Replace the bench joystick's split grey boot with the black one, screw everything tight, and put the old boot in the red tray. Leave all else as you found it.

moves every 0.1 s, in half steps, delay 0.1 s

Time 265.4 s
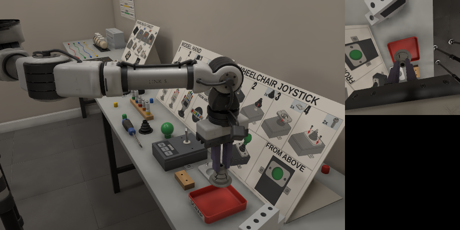C526 R525611397500600500410500456017e434549395

R500562500
R501562499
R501554499
R500540500
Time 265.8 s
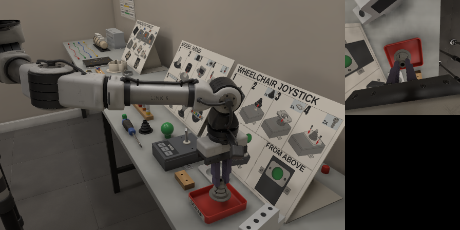C526 R525623397500600501410500456017e435554396

R499526501
R500516500
R500512500
R500506500
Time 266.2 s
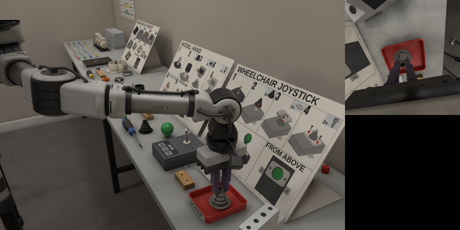C526 R525628397500600500410500456017e435558396

R500502500
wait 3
R500500500500500500515
hold
hold
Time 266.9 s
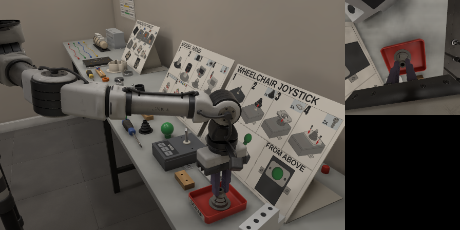C526 R525629397500600500410500456017e435558396

hold
hold
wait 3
R500484500
R499464501
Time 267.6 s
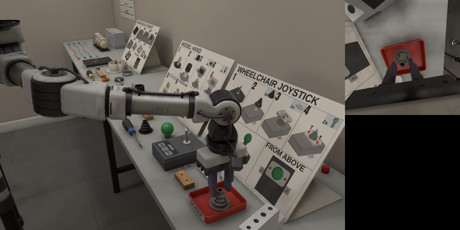C526 R525629397500600500410500456032e435558396

R495438509
R487424523500500500503e487454488
R469428555e474448479
R450448587e469456475
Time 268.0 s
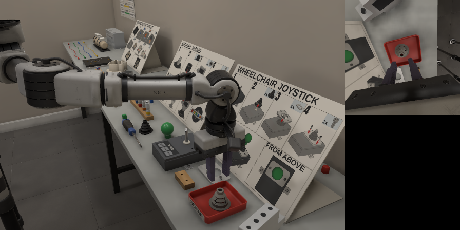C526 R523616400500600500410500456032e433553394

R437476608500500503500e468474476
R436490615e475480483
R435500616e480488487
R435502616e490492493
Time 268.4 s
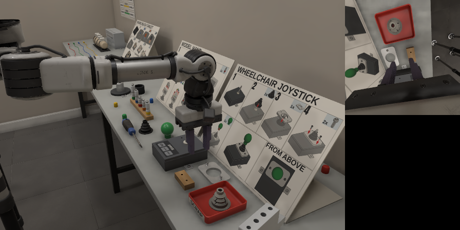C526 R511611421500600500410500456035e427545390

R435502616e496490499
R435502616e506492505
R433502618e512492511
R435500619e521496516
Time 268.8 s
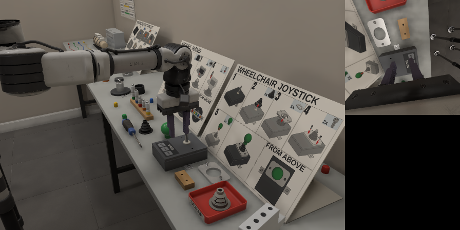C526 R498611444500600500410500456035e426543389

R436500618e528496523
R436500618e535494529
R436502615500500503500e541492538
R435500616e547494546
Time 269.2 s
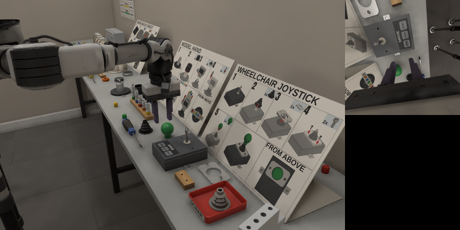C526 R485611467500600500410501456035e431542393

R436500615e551498551
R436500612e552498558
R445506599e548500557
R456512581e541500553
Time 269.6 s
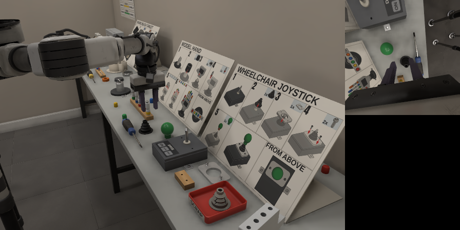C526 R472611490500600500410500456035e441541404

R473520551e527508536
R487524523
R496518507
R499508501
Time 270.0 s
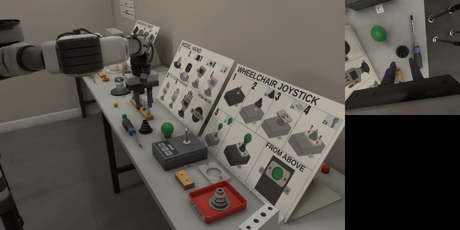C526 R467615499500600500410500456035e447542412

hold
hold
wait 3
R500514500
R500528500
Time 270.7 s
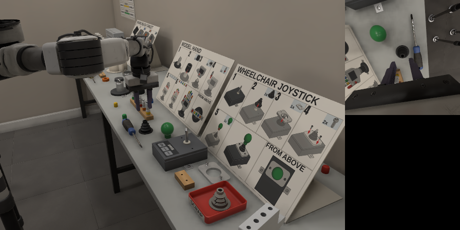C526 R467615499499600501410500456035e447542412

R500542500
R500544500
R500542500
R500534500
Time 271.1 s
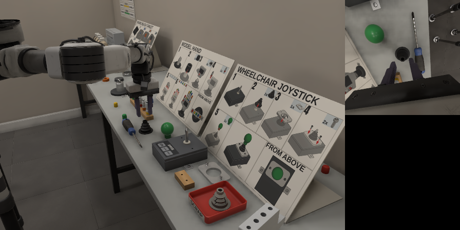C526 R467622499499600500410500456035e448547412

R500528500e503508503
R500522500
R500514500
hold
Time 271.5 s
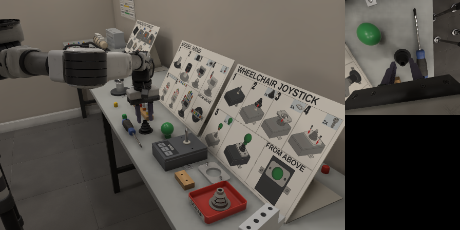C526 R467628499499600501410500456035e448549412

hold
R500498500499500499497
R500500500499500499496
R500500500
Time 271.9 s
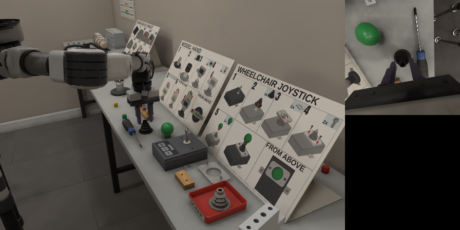C526 R467629499500600500410500456035e449549413

hold
R500500500500500500497
hold
R500500500500500500497
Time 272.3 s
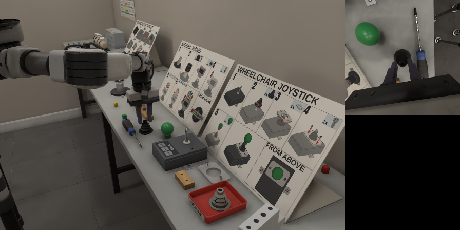C526 R467629499500600500410500456028e449549413

hold
R500500500500500500497
hold
R500500500500500500497
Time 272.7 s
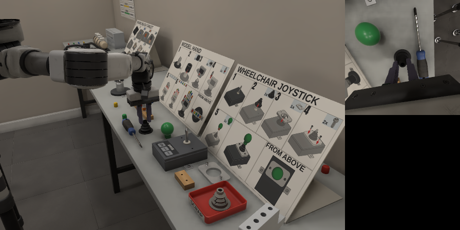C526 R467629499500600500410500456022e449549413

hold
R500500500500500500497
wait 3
R500484500500500500497
R500466500
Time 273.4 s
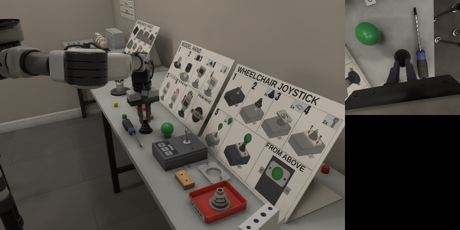C526 R467629499500600500410500456017e449549413

R501440499
R503420497e490458493
R515400484e481446485
R527398470501506501500e473450476
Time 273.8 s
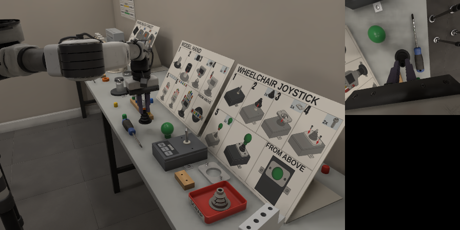C526 R467616499500600500410500456016e447544412

R542418454501538501500e469456472
R551446444500574500500e469466472
R565470429499596501500e469474472
R575482417499602501497e469482469
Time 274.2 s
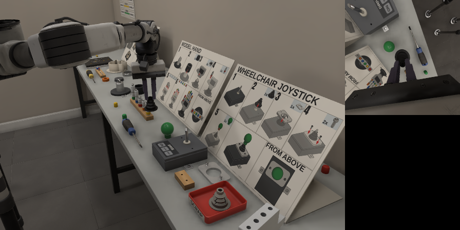C526 R476601489500600500401500487015e442535406

R582488407500602500500e470488470
R585490404499600499500e476488478
R586490405499598499500e484488488
R582490410500594500500e491490495
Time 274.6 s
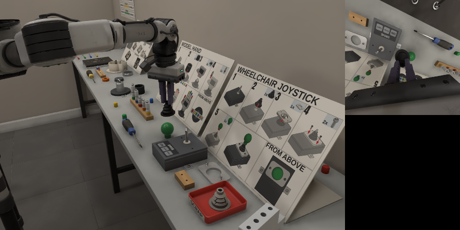C526 R493598471500600500416500555015e436532401

R566498428500578500500
R548506447499558499500
R526518472499532499500
R512522487
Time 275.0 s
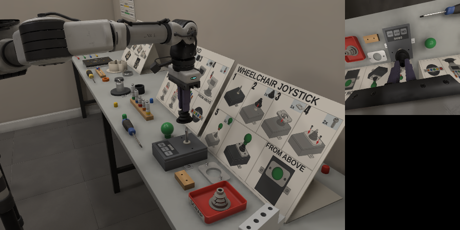C526 R505599457500600500453500588014e435531400

R504518496500502500500
hold
hold
hold
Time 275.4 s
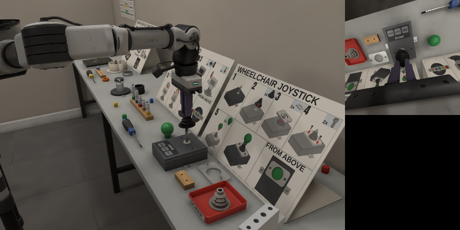C526 R506602456500600500456500590014e435533400

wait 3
R497516500
R497534500e501510499
R499550499
R501550499
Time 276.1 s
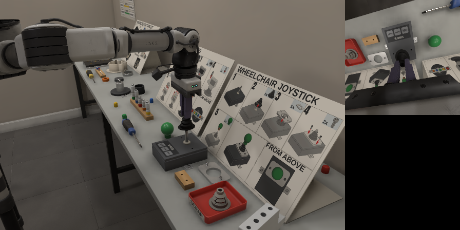C526 R505605456500600500455500590014e436535399

R500542500
R500532500
R500524500
R500524500
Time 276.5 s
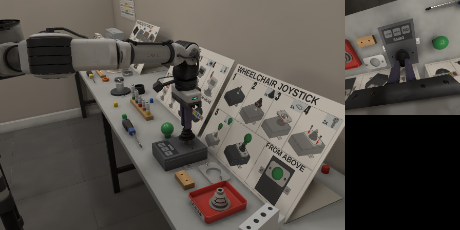C526 R505613456500600500455500589014e436539399

R500524500
R500528500e503510500
R500526500500500500508e501502501
hold
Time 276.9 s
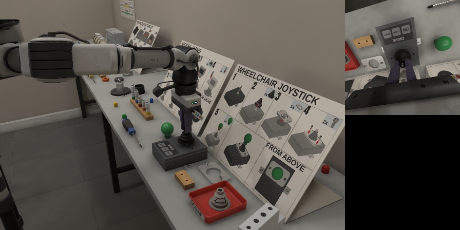C526 R505617456500600500455500589016e437541399

hold
hold
hold
hold
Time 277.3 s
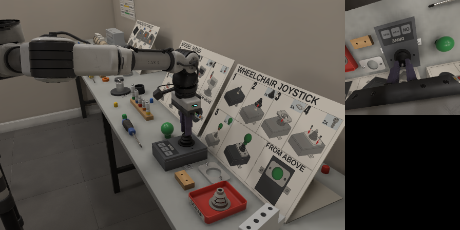C526 R505618457500600500455500589017e437541399

R501502499500500500515
hold
R500500500
hold
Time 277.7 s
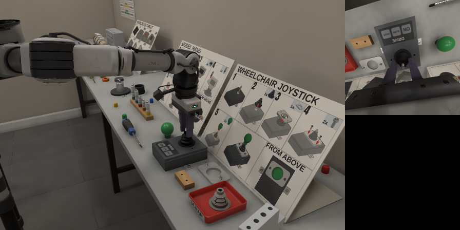C526 R505619456500600501455500589032e437541399

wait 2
R500482500
R501464499500498500540
R507450490500486500540
R515452478500468500540
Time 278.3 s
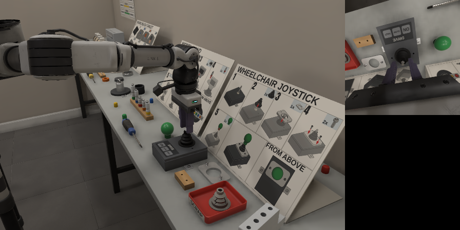C526 R506614456500600500454500589032e436539399

R529468459500434500540e496498496
R540490444500406500540e498512496
R546506434499390499529e503524497
R546510431499386499500e506528500
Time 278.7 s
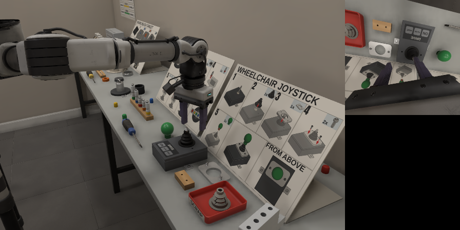C526 R512609447500600501418500557066e436539398

R546510431499384499500e510528504
R546508434500388497500e507522504
R539510446500402497500e509520505
R529514459499422499500e507516507
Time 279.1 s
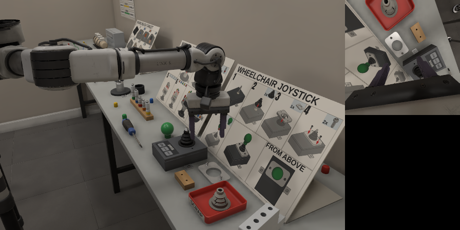C526 R521611434500600500402500482074e437544399

R517524475499454499500
R511528485499482499500
R504520493500496500500
R501508499
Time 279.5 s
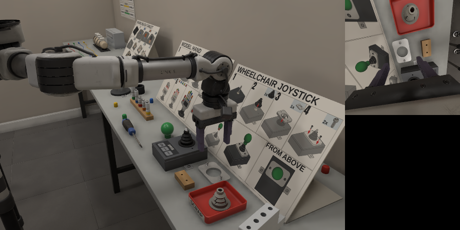C526 R524615429500600500410500456074e439548400

hold
hold
hold
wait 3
R500518500
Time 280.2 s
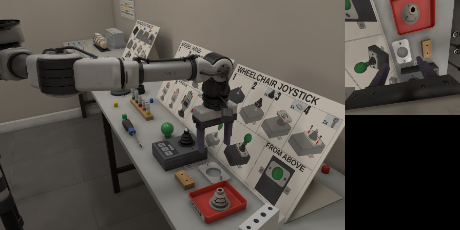C526 R524616429500600500410500456074e439549400

R500540500
R500570500
R501586499e504540504
R501582499
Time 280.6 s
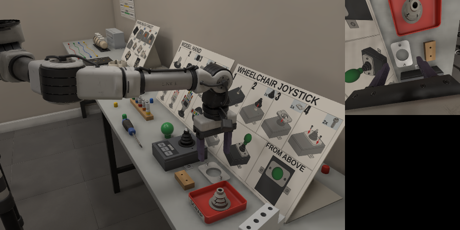C526 R524625429500600500410500456074e439553400

R501564499
R500544500
R500532500
R500516500
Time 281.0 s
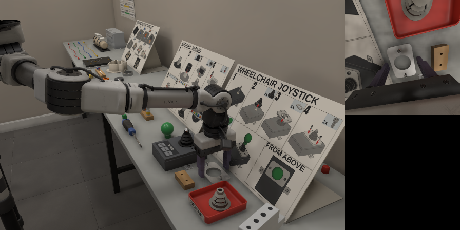C526 R524637429500600500410500455074e440560401

hold
hold
R500498500500500500460
R500500500500500500460
R500500500500500500460
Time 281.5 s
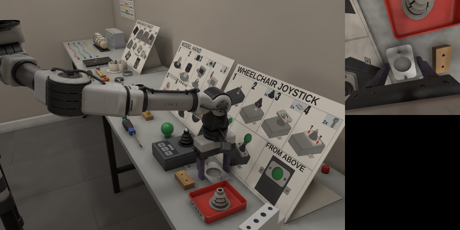C526 R524639429500600500410500455074e440561401

hold
R500500500500500500460
R500500500500500500490
R500500500500500500490
R500500500500500500490
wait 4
R500486500
R500468500e496478496
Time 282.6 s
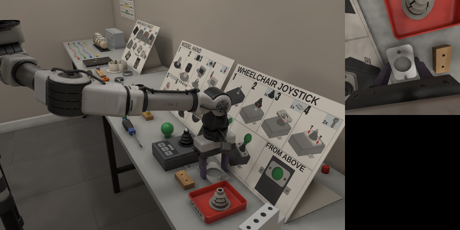C526 R524639429500600500410500455061e440561401

R500442500e497466494
R499422501e495456493
R493404510e491450492
R484390523e491442492
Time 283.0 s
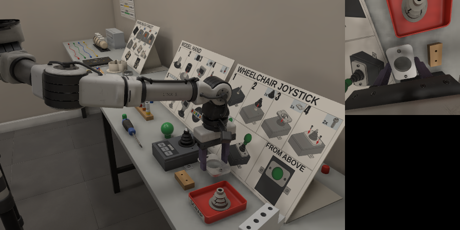C526 R524629429500600500410500455061e440555400

R467404548e483444489
R454420569e484448491
R440450586e487462494
R438468592e494476497
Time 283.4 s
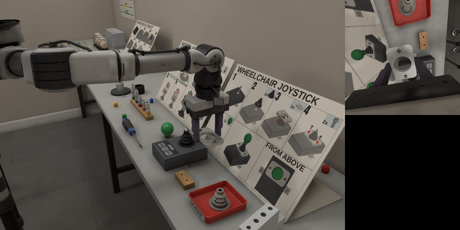C526 R519610437500600500410500456061e437544398

R442488585e497486500
R452500570e500490503
R471514544e503502503
R487520520
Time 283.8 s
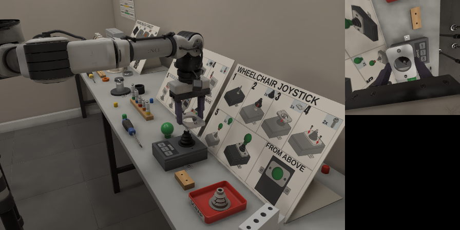C526 R507606454500600500410500456061e436540398

R496516504
hold
R500500500
hold
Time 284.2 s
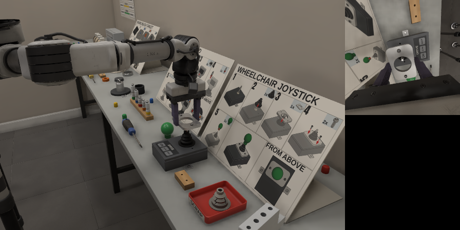C526 R506609456500600500410500456061e436541398

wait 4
R501518499
R501538499
R501560499
R501568499e504530501
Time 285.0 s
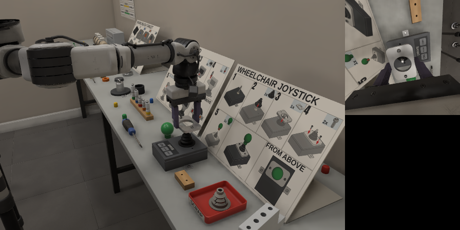C526 R506612456500600500410500455061e436544398

R500558500
R500538500
R500522500
R500518500
